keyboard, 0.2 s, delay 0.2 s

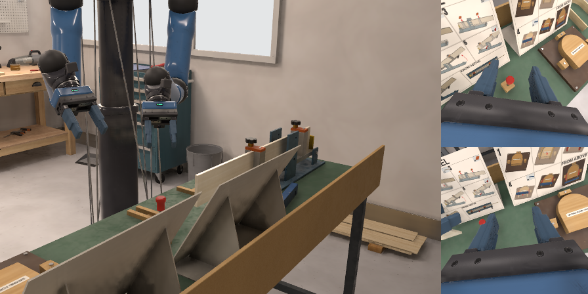R -312 294 1125, 55 64 -54, -70 0 -71, 60. L -146 344 1207, 15 64 -75, -98 0 -19, 54. Base. Camera 634, 1 28 96, 100 -3 0

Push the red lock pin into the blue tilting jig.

L> a2 f31
